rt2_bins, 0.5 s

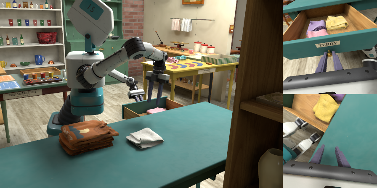R 413 -185 877, -16 -10 -98, 71 -70 -4, 46. L 447 242 675, 29 -71 -64, -92 -39 1, 21. Base. Camera 72 -1564 1350, 18 94 -29, 98 -19 2

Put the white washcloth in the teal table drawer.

0 129 96 130 108 130 57 163 128 128 128 128 128 128 254 128 128 128
